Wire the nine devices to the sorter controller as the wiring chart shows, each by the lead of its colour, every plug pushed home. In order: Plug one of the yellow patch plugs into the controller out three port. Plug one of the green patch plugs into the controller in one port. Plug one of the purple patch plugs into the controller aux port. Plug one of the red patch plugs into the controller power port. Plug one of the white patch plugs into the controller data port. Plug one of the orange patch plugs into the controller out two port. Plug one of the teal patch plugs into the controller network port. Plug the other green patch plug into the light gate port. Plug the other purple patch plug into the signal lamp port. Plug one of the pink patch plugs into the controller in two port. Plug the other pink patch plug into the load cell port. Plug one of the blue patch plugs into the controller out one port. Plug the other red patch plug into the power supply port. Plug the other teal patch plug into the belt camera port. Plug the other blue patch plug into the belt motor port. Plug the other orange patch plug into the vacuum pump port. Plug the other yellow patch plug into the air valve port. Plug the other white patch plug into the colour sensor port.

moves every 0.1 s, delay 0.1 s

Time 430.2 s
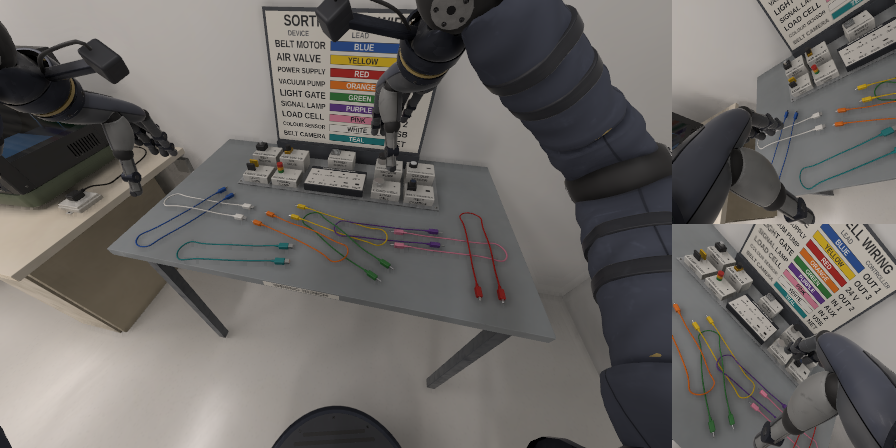C546 R521548343500600500496500600096t515488623i521606624m504606625r487607622l472604602e589543312 L423555339500600500504500400096t515512623i521394624m504394625r487393622l472396602e380566284 E497546

hold
R500497500 L500497500
R500491500e500491500 L500491500e500491500
R500483500e500483500 L500483500e500483499
R500477499e500478500 L500477499e500477500
R500475499e499477500 L500475499e501477502
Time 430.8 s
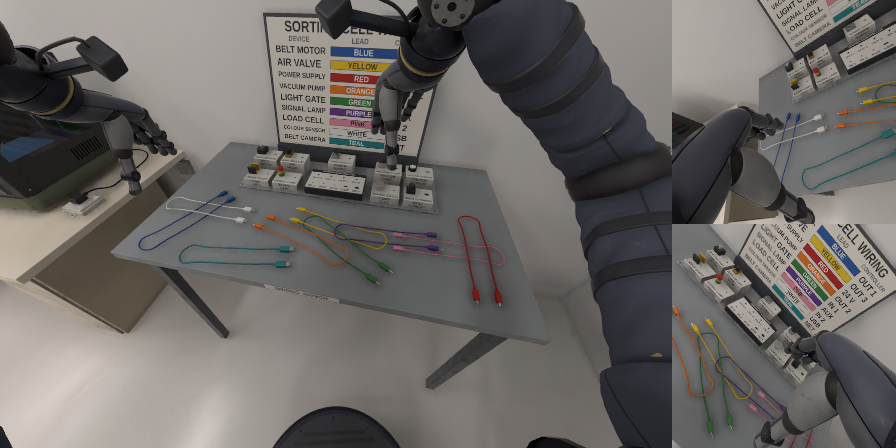C546 R521547343500600500496500600096t515488623i521606624m504606625r487607622l472604602e589544312 L423555339500600500504500400096t515512623i521394624m504394625r487393622l472396602e380567284 E497546

R500478500e499479500 L500478500e501479502
R500482500e500482500 L500481500e500482501
R500485500e500484500 L500485500e500484500
R500484500e500484500 L500484500e500484500
R500483500e500484500 L500483500e500484500
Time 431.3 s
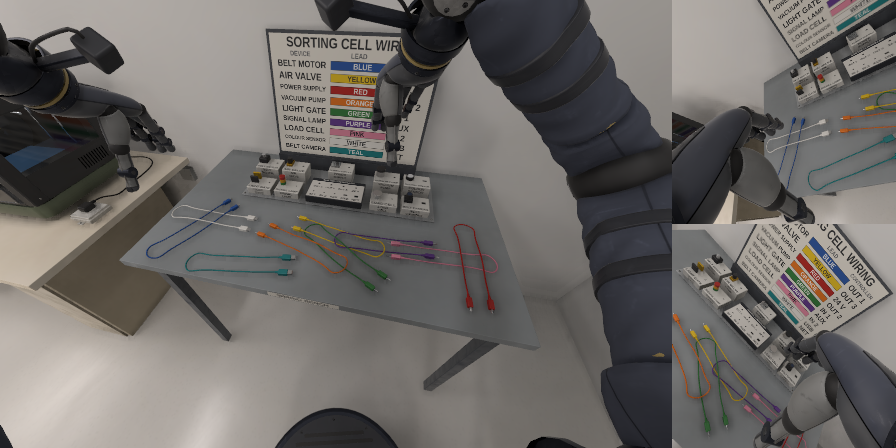C546 R521546343500600500496500600096t515488623i521606624m504606625r487607622l472604602e589543312 L423554339500600500504500400096t515512623i521394624m504394625r487393622l472396602e380566284 E497546

R500484500e500484500 L500484499e500484499
R500490500e502487500 L500490500e498487496
L500497500
hold
hold
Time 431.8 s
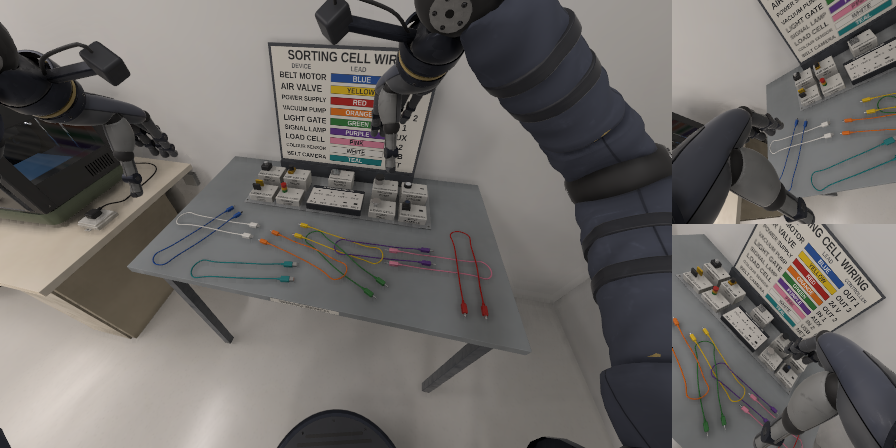C546 R521548343500600500496500600096t515488623i521606624m504606625r487607622l472604602e589544312 L423556339500600500504500400096t515512623i521394624m504394625r487393622l472396602e380566284 E497546

hold
hold
hold
Li498500500m500512501r500507501l500501500
Li496500500m500543488r500533498l502518507
Li495500500m501559464r502562474l505549500
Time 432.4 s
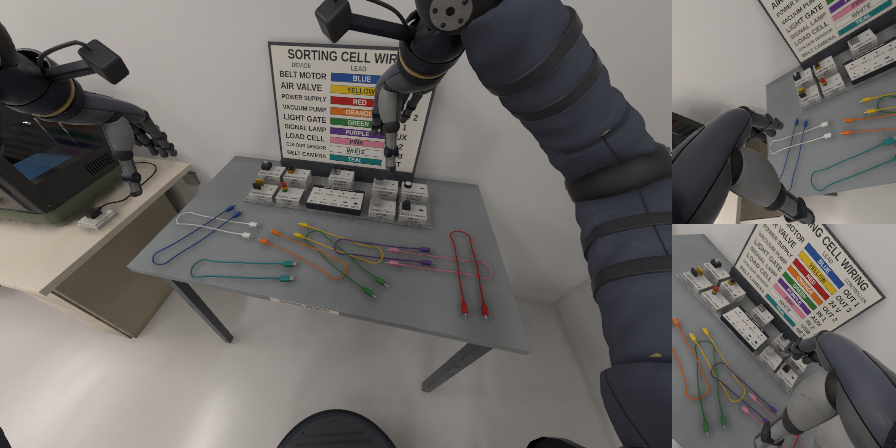C546 R521548343500600500496500600096t515488623i521606624m504606625r487607622l472604602e589543312 L423556339500600500504500400096t515512623i520394624m504400626r487397622l472397603e380566284 E497546

Li496500500m502546454r502556453l507563475
Lm502522464r503533451l505546453
Lm501505484r502508471l503518460
Lm501502493l500501479
Lm500500495l501500496
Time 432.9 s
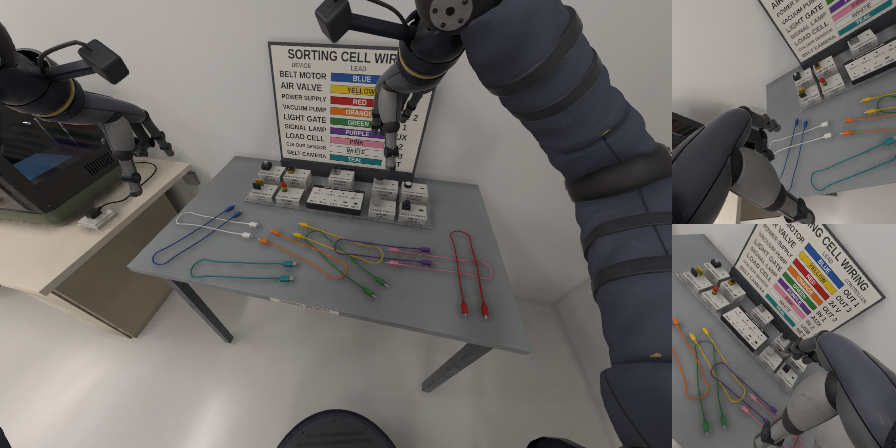C546 R521548343500600500496500600096t515488623i521606624m504606625r487607622l472604602e589543312 L423556339500600500504500400072t515512623i515395624m506456578r490460571l478462564e380566284 E497546

Rm500499500 Lr500499496l501499496
Ri498500500m500488501r500494501l500499500
Ri496500500m500457488r500467498l502482507 Ll500499498
Ri495500500m502442464r502438474l505451500
Rm502454454r502443453l507437475
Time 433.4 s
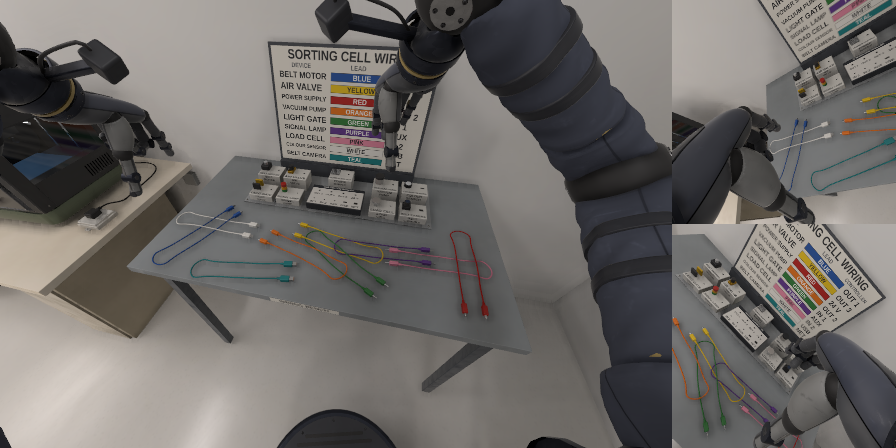C546 R521548343500600500496500600089t515488623i518605624m504578621r487586622l473595606e589543312 L423556339500600500504500400072t515512623i515395624m506456574r490460567l479461560e380566283 E497546

Ri498500500m502478464r503467451l505454453
Rr502492471l503482460
Rm500498493l500499479
Rm500500495l501500496
R507502497499500501500t500507501i499493501r500501496l501501496e510500496 L497502496499501498500t500493502i500512502e493500492
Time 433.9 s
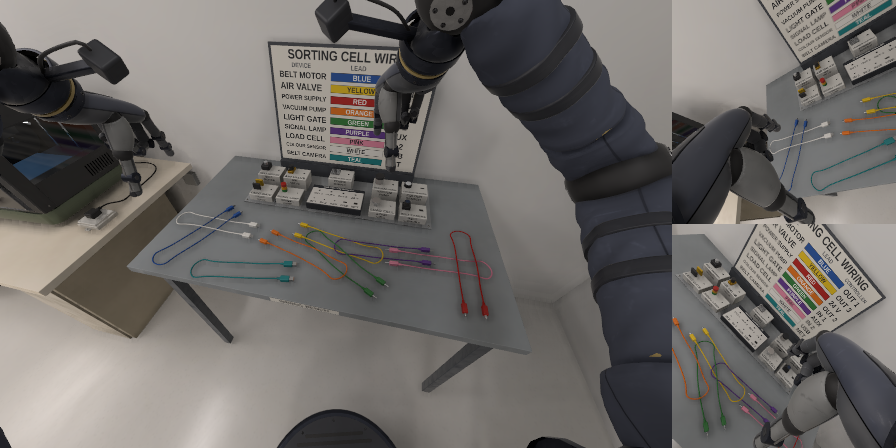C546 R521548343500600500496500600071t515488623i516605624m506543577r490539570l478538562e589543312 L423556339500600500504500400072t515512623i515395624m506456574r490460567l479461560e380566283 E497546

R520507491498499503500t500512501i499489501e530500485 L490508486498502494500t500488501i500517501e481498473
R534513485497498506500t500513501i500488501l500501498e551501471 L483515477496503490500t500489501i500515501e468496449
R544517480495497510500t500513500i500487500e564505457 L477520469494504486500t500489500i500511500e463490429
R546519479494496512500t500513500i500487500e560515452 L476522467493505484500t500490500i500513500e468487422
R541518481495496510500t500513500i500487500e548520454 L479521471494505485500t500488500i500512500e478479425
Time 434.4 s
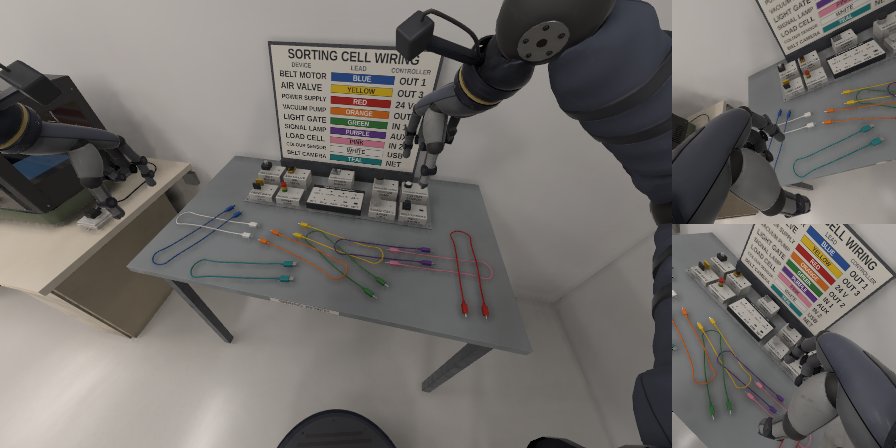C546 R536554336489599494493505600048t515504624i515589625m506544574r490540567l479539560e609544300 L415563328517598492498492400048t515498625i515414625m506456574r490460567l479461560e368564263 E497546

R536517485495497509500t500513500i500487500 L481520475495505486500t500489500i500511500
R537518486495497509500t500511500i500488500 L480521475494505486500t500490500i500510500e496439427
R544521482494496511500t500509500i500489500 L476523471493505483500t500490500i500505500e507438439
R550523479493496512500t500508500i500495500 L473525467493504481500t500491500i500505500e510460455
R552524478493496512500t500502500i500496500 L473526467493505480500t500494500i500501500e508481472
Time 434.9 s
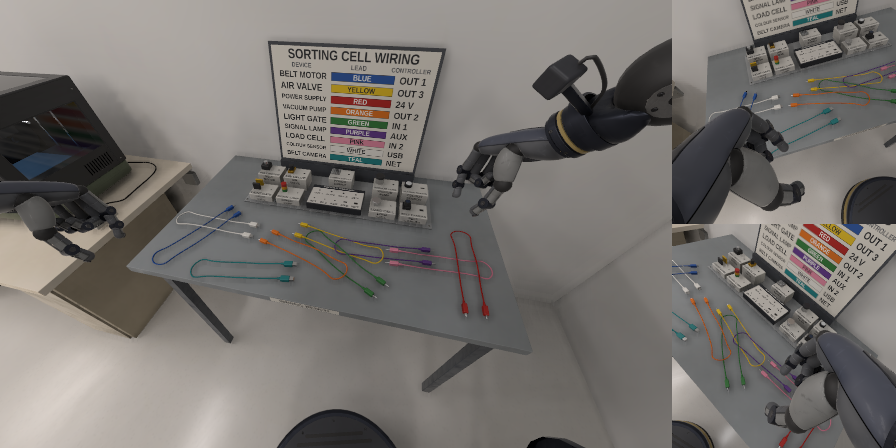C546 R558565325470594483484513598021t515521624i515571625m506543574r490540567l479539560e632553270 L404575312543587477484482403025t515482625i516429626m506456574r490460567l479461560e362540224 E497546

R552525479493496513500t500503500 L475525471492506480500t500495499i500510498m500500499r500500499l500500499
R551525480493496514500t500503499i500495499r500500499 L478523477492506481500t500499500i500502500m500500501l500501500
R551525480493496514500t500501500i500499500 L485516484494505484500t500494499i500505499m500500501l500500499
R551525480493495514500t500505499i500495499 L494508492496503492500t501484496i502512496m500500498r500500497l500500498
R547524481493495514500t500500501i500501500 Lt500499500i500499500m500499500r499500500l500499500
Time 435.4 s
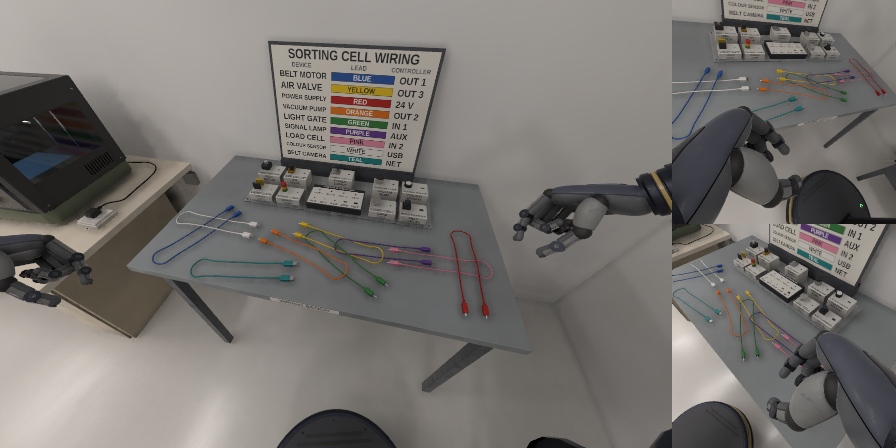C546 R586578313449580468472520594015t515525624i515567625m506543574r490540566l479539560e639545231 L395585299566565463469478407014t515475624i516435625m506457574r490460566l479461559e364537217 E497546

R540521484492495514500t500504499i500496499 Lt500503501i499494501m500500501r500500501l500500501
R528515489493495512500t500499501i500502501 Lm500500502
R512507495t500499500
R502502499499499501500
hold
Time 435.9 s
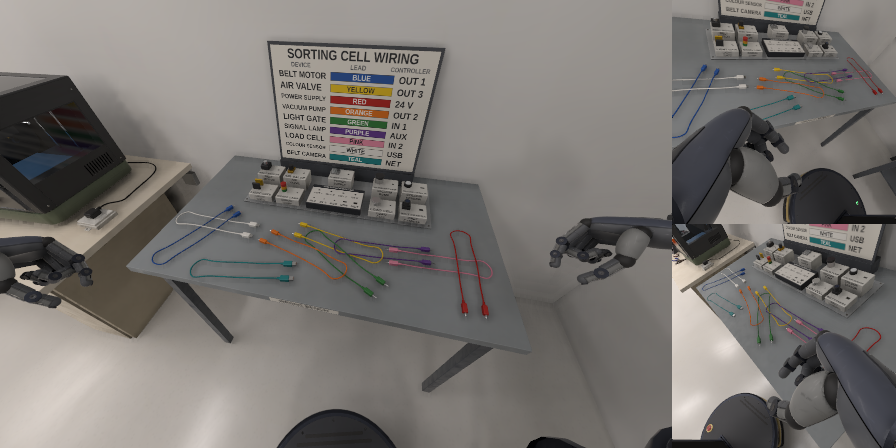C546 R600585306437565457462522590014t515526624i516568626m506543574r490540566l479539560e637544226 L394585299565565461468478408016t515475624i515432625m506456575r490460566l478461559e363537218 E497546

hold
R500500500i499500500 B500500502
B501500512
B503500527
R498499501 L498501500 B504500542
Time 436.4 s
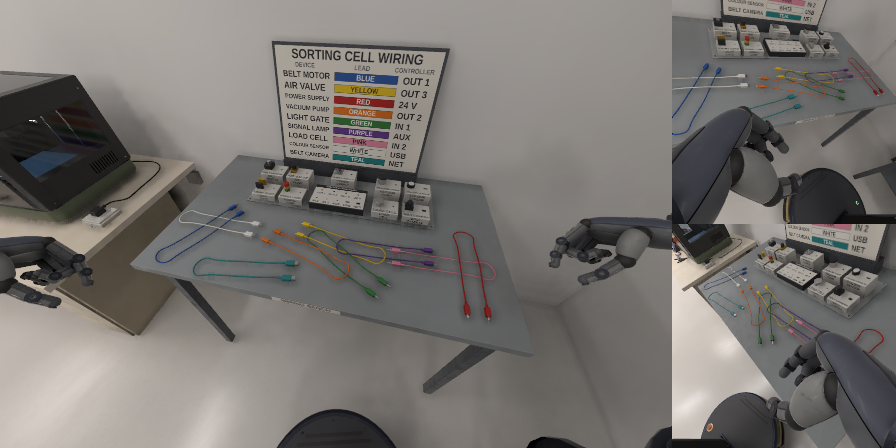C546 R600585306437565457462522590015t515526624i515568626m506543574r490540566l479539560e637544225 L394585299565565461468478408016t515475624i515432625m506456575r490460566l478461560e363537220 E497546

L497501500 B505500554
R498500501 L498500499 B506500563
B507500569
B507500570
B507500567
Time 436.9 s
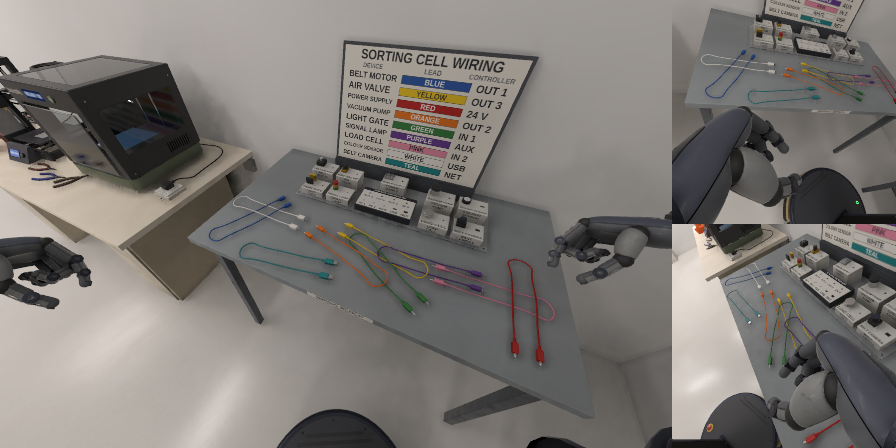C546 R600585306438565457462522590015t515526624i515568626m506543574r490540566l479539560e638544223 L394585298565565461468477408016t515475624i515432625m506456575r490460566l478461560e364537221 E497546

B506500561
B505500551
B504500539
B502500524
R502500499 L502500500 B502500509
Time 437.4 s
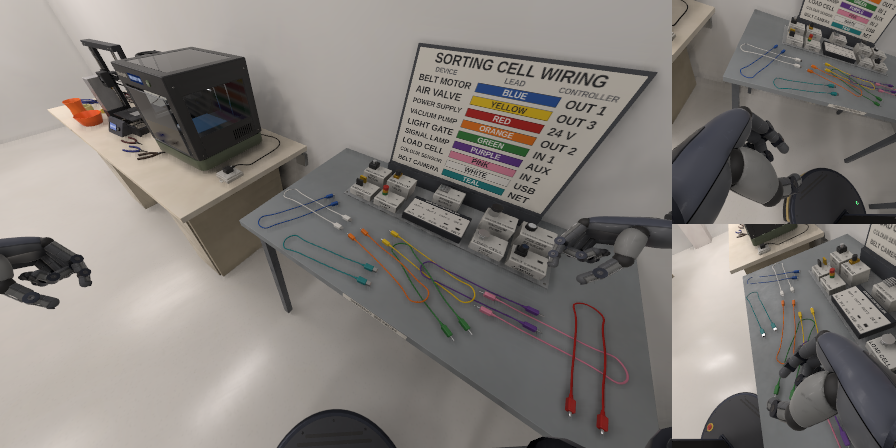C546 R600585306438565457461522589015t515526624i515568626m506543574r490540566l479539560e638544226 L394585298565565462468478408016t515475624i515432625m506456575r490460566l478461560e364537219 E497546

L502500501 B508500500
B521500498
R500501503 B534500500
B545500501
B554500501
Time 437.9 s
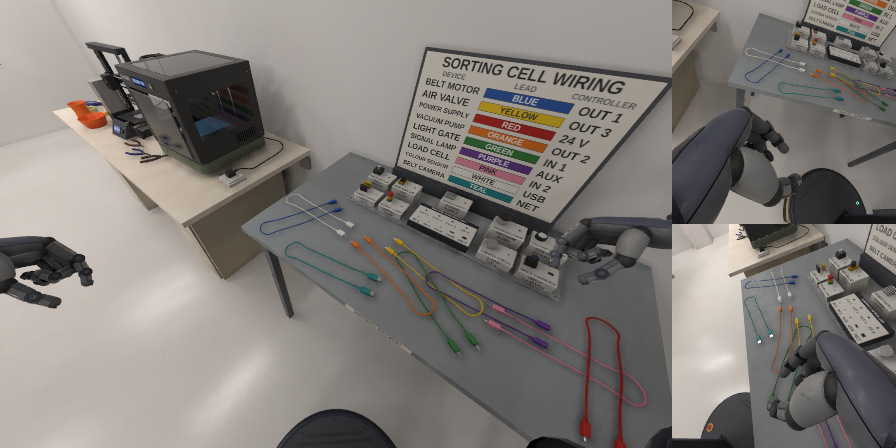C546 R600585306438565457462522590015t515526624i515568626m506543574r490540566l479539560e637544225 L394585299565565462468478408016t515475624i515432625m506456575r490460566l478461560e364537217 E497546

B559500501
B560500501
B559500501
B554500501
B546500501
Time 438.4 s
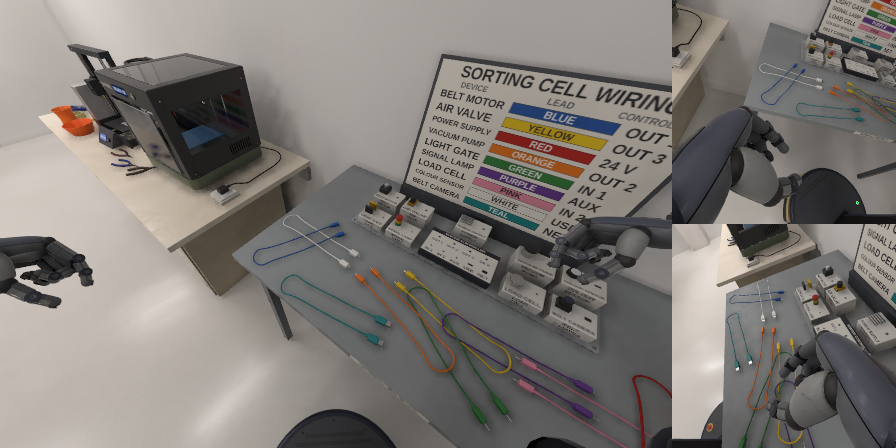C546 R600585306438565457462522590015t515526624i515568626m506543574r490540566l479539560e638544223 L394585299565565461468477408016t515475624i515432625m506456575r490460566l478461560e364537215 E497546

B535500500
B523500500
hold
B502500494
B500500482
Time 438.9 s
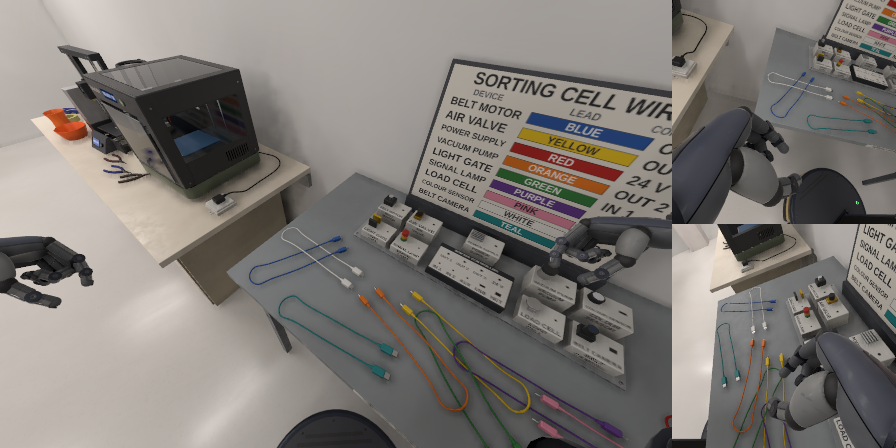C546 R600585306438565457461523589015t515526624i515568626m506543574r490540566l479539560e638544226 L394586298565565461468477408016t515475624i515432625m506456575r490460566l478461560e364537217 E497546

B501500469
R501501501 B502500458
L502500503 B503500448
R501500500 B504500440
B504500434
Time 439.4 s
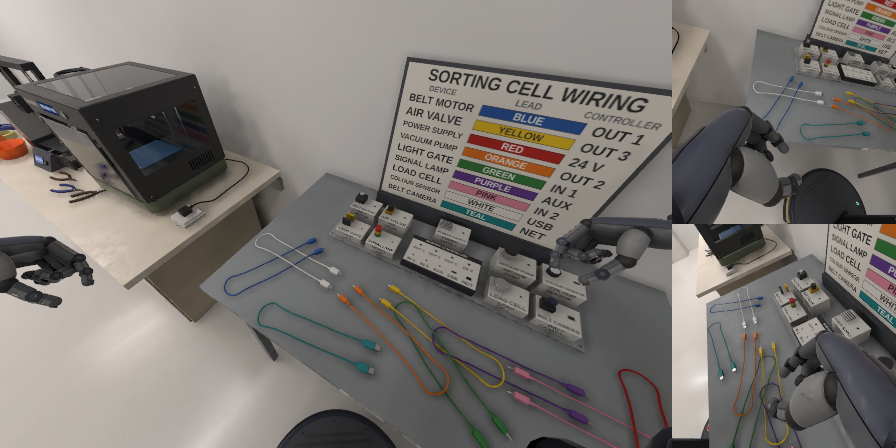C546 R600585306438565457461522590015t515526624i515568626m506543574r490540566l479539560e637544229 L395585299565565461468478408016t515475624i515432625m506456575r490460566l478461560e364537214 E497546

R501500499 B504500429
B505500425
B505500424
B504500425
B504500428
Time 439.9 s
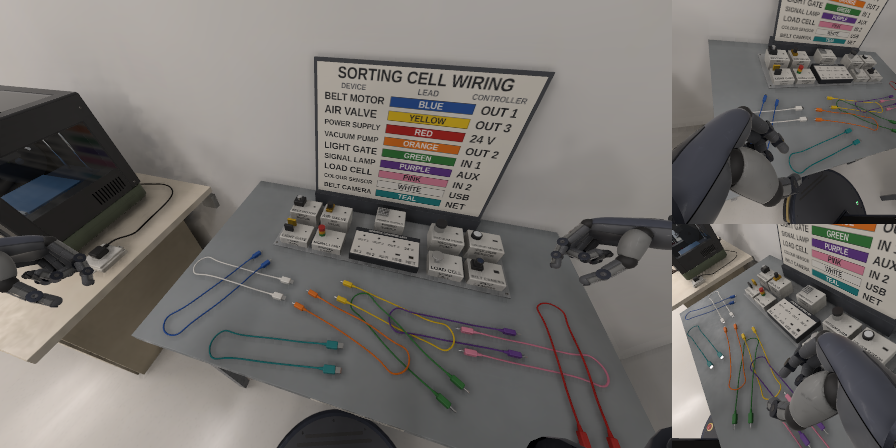C546 R600585306438565457462522590015t515526624i515568626m506543574r490540566l479539560e637544230 L395585299565565461468477408016t515475624i515432625m506456575r490460566l478461560e364538214 E497546

B504500433
B504500440
B504500448
B503500458
B502500469
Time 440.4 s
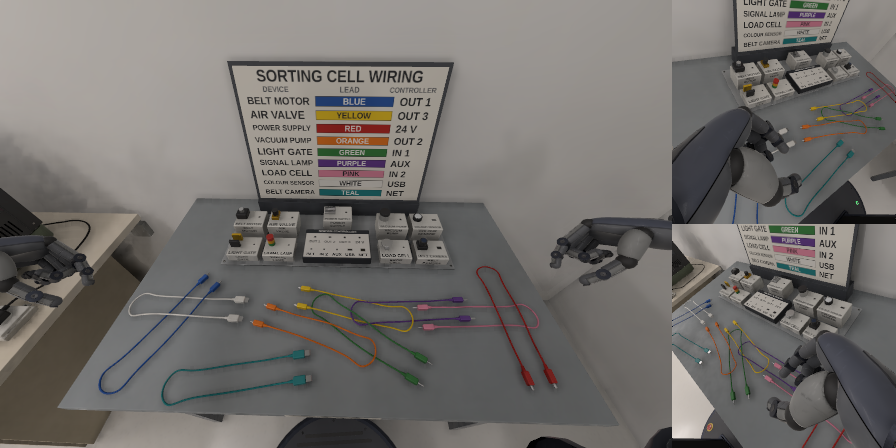C546 R600585306437565457462522590015t515526624i515568626m506543574r490540566l479539560e637544228 L395585299565565461468477408016t515475624i515432625m506456575r490460566l478461560e363538216 E497546

R499499500 B501500481
L499500498 B500500492
R498500501
hold
R500500500
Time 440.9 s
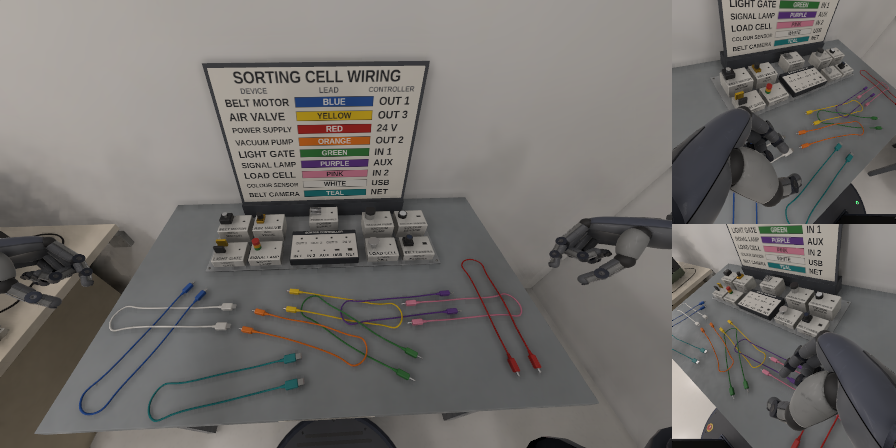C546 R600585306438565457462522590015t515526624i515568626m506543574r490540566l479539560e638544227 L395585299565565461468478408016t515475624i515432625m506456575r490460566l478461560e364537218 E497546

hold
L500499500
hold
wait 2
E503504
E508514
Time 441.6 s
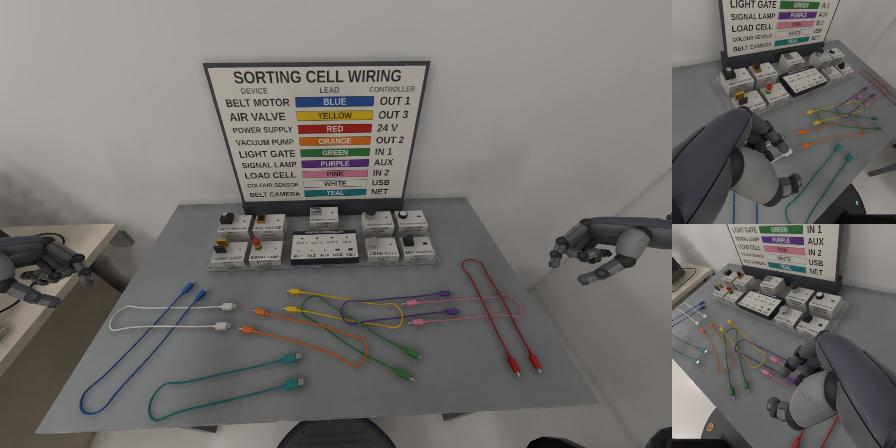C546 R600585306438565457462522590015t515526624i515568626m506543574r490540566l479539560e638544227 L394585299565565461468478408016t515475624i515432625m506456575r490460566l478461560e364537218 E497546

E512521
E510518
hold
hold
hold
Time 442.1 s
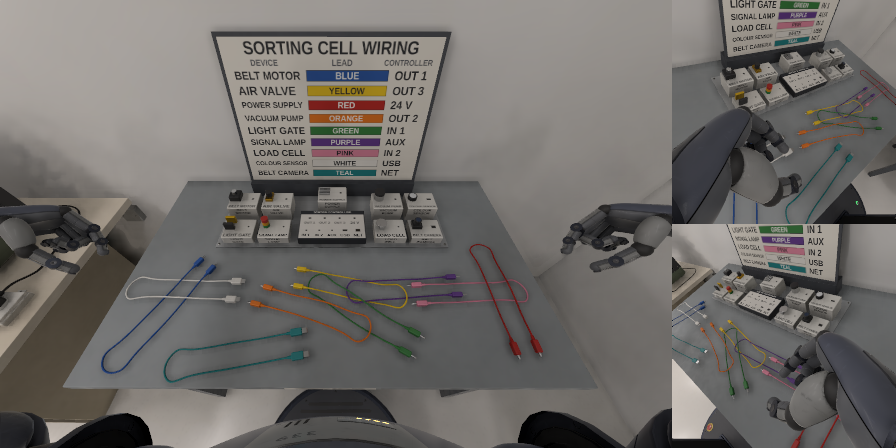C550 R603584303436565460466522591015t515526624i515568626m506543574r490540566l479539560e637542222 L398584304564565459464478409016t515475624i515432625m506456575r490460566l478461560e363536225 E500550

hold
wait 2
R486503503502503499500
R471507507503506498500
R459511509503508498500
R453515511504508498500
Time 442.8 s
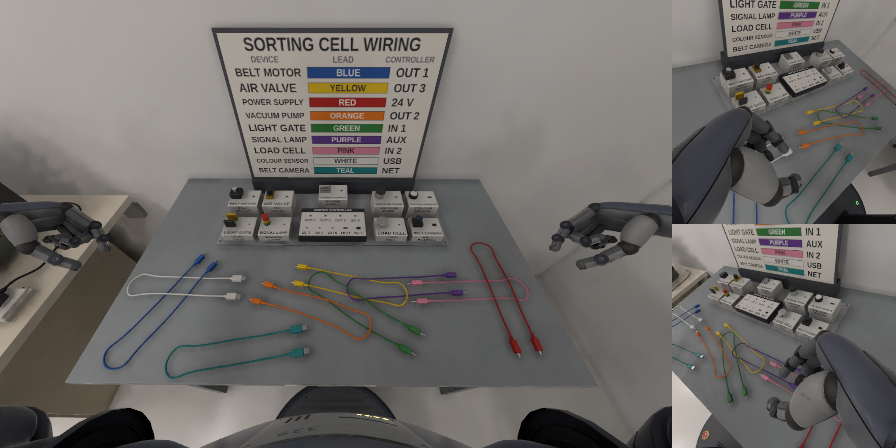C551 R597585304435567464470521593015t515526624i515568626m506543574r490540566l479539560e637542220 L398584305563565458464478410016t515475624i515432625m506456575r490460566l478461560e363536225 E500550

R450517512504508497500
R448519513504508497500
R447520513504508498500
R448520513504508498500
R450520512504507498500
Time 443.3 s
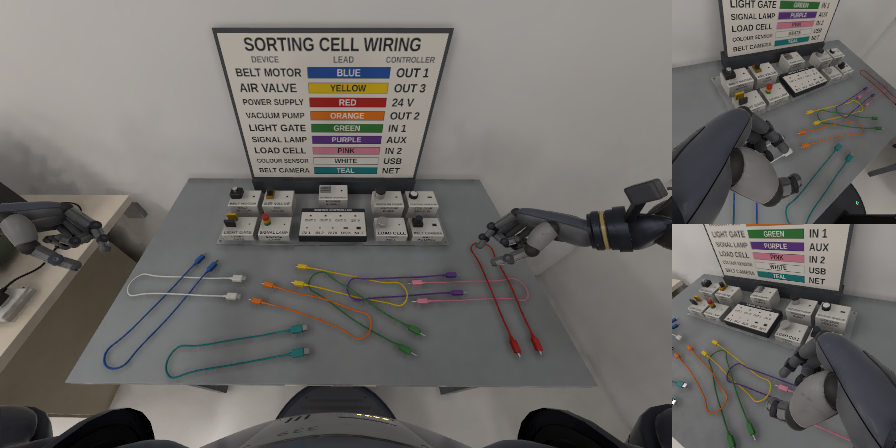C551 R570595312434572478485516598015t515526624i515568626m506543574r490540566l479539560e638543226 L398584305563565458464478410016t515475624i515432625m506456575r490460566l478461560e363536225 E500550

R452518512504506499500
R454518512503506499500
R454520512503506498500
R452521512503506498500
R450521513504507498500e479548550
